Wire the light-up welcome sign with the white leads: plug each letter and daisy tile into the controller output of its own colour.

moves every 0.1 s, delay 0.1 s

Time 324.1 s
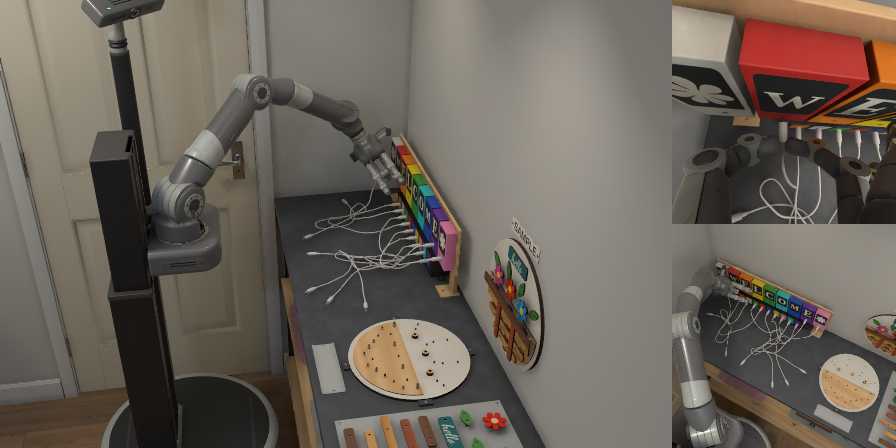C530 R551795826555583500516489402004t500484658i530626655m500511661r470623659e443695769

R504499500
R504500499
R504500499
hold
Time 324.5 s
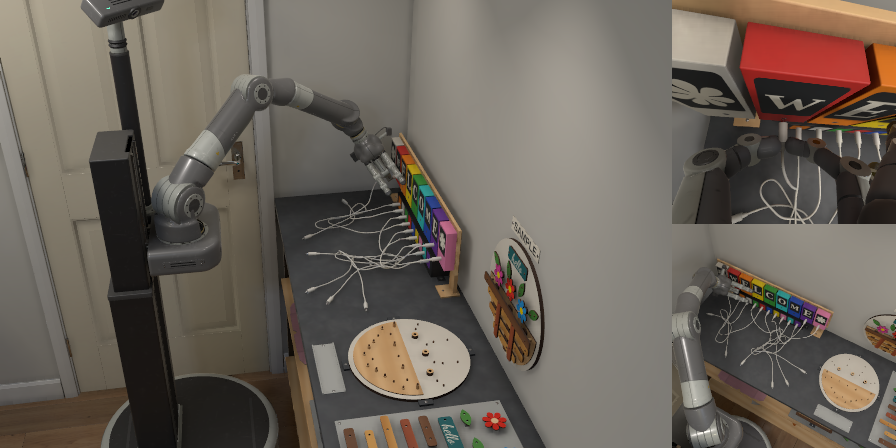C530 R551794826555583500516489402004t500484658i530626655m500511661r470623659e443695769

hold
R504500499
hold
R505500499
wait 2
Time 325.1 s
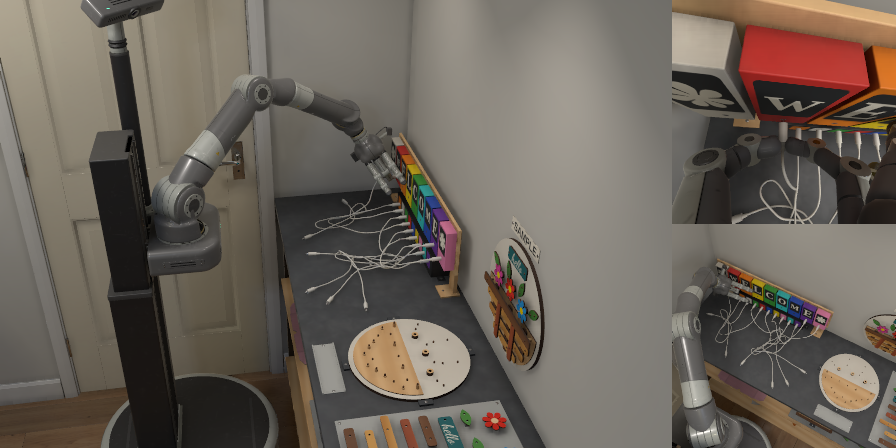C530 R552794826555583500516490402004t500484658i530626655m500511661r470623659e444696769

R505501499
hold
hold
hold
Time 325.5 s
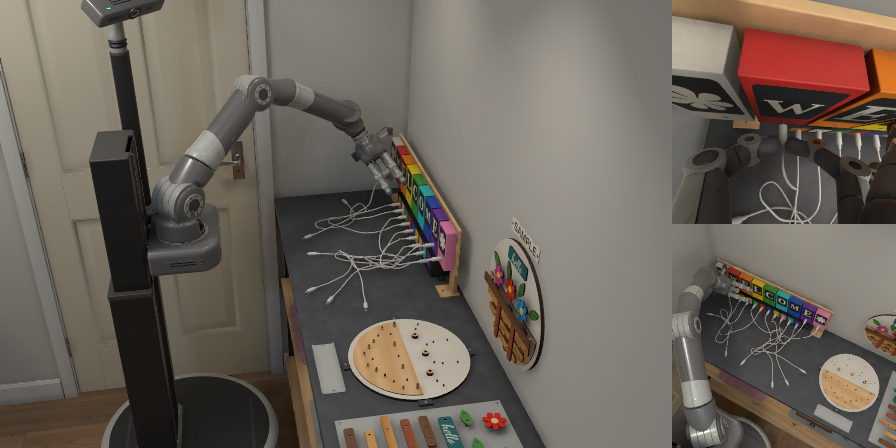C530 R552794826556583500516490402004t500484658i530626655m500511661r470623659e444696769

hold
R502500499t500505497m500492496r500503498
R501500500t500500501m500499500r500501500
Rt500498500m500501500
R501501499500500499500t500497500m500503500
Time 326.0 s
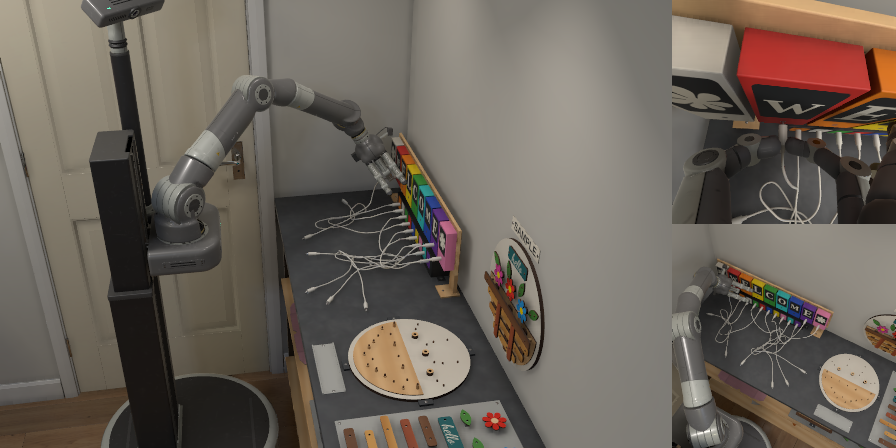C530 R552794826556583500516489402004t500484658i530626655m500511661r470624657e444696769

R500503499501500496500t500495500m500505500
R500505499502501493500t500492500m500510500
R500506500503502491500t500495499i500499501m500508499r500502498
R500506500502501491500i500499502m500505499
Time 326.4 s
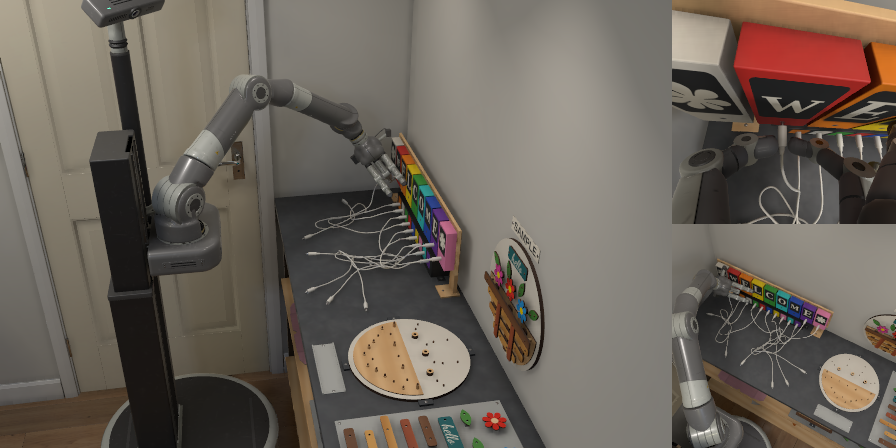C530 R553795826560580501514490402013t500479659i530627655m500516661r470622660e441696771

R499504500501500494500r500503497
hold
Rr500504496
Rr500505496
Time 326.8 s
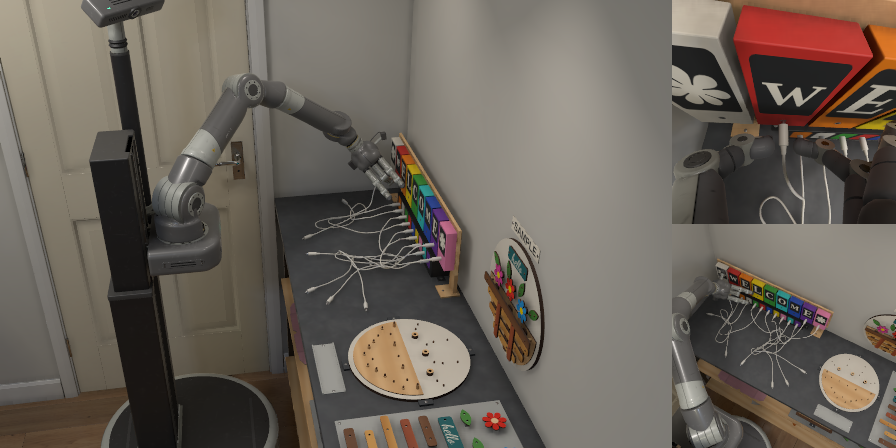C530 R553797826567574502513491401021t500477657i530624658m500521660r470621660e436697776

Rt500505501i500501499m500496500r500503497
Rm500495500r500503497
Rt500505500m500495500
Rt500504500m500495500
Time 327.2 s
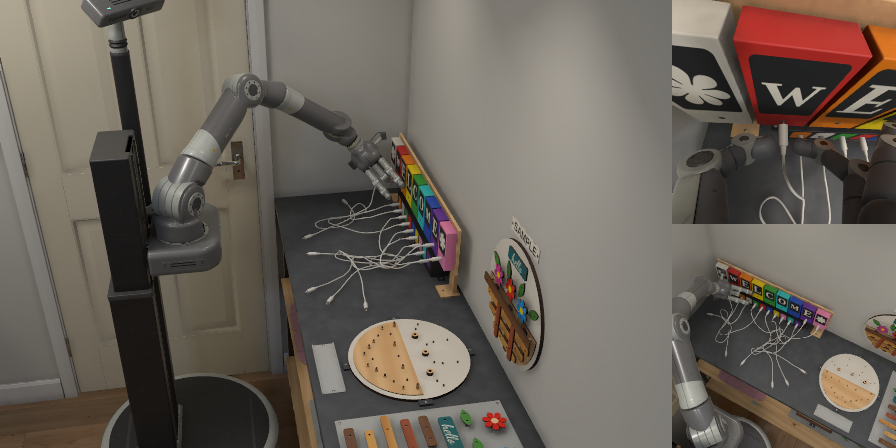C530 R553797826567574502513491401014t500480658i530623658m500518660r470624657e436697776

Rt500503500m500495500
R501499499t500503500m500495500
Rt500502498i500501499m500495497r500499501
Rt500509493i500498502m500484489r500494505
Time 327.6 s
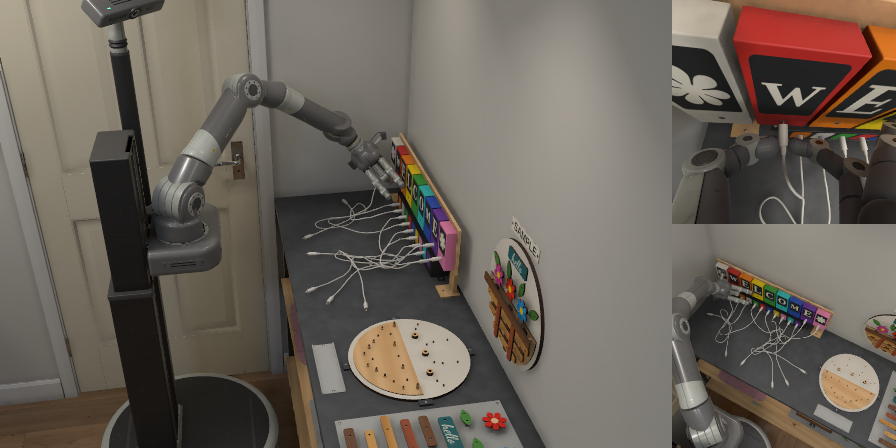C530 R553797826567574502513491401008t500482659i530623658m500514661r470625657e436697776

Rt500516489i500494505m500474481r500493506
Rt500517488i500491507m500473480r500492506
R500500499t500518489i500491507m500472481r500492506
Ri500493505r500492506
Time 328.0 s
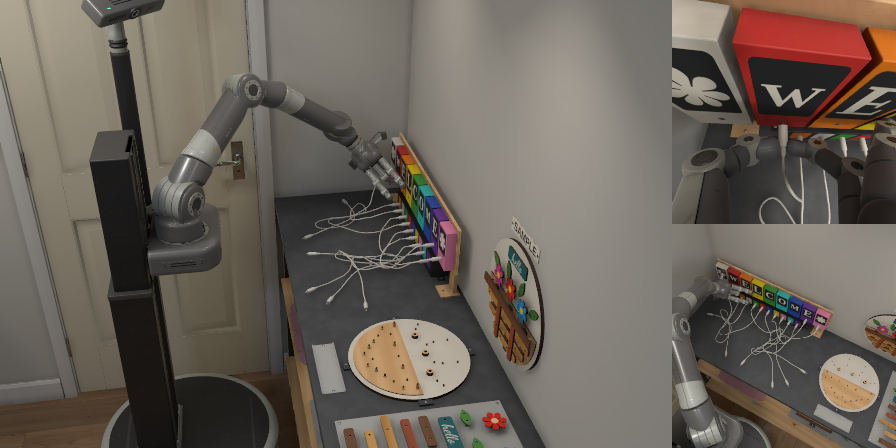C530 R553797826567574502513491401005t500484657i530615665m500512658r470617663e436697776

R500500499500500500500r500492505
Ri500496503r500492505
Rm500473481r500492505
Ri500506496r500508495
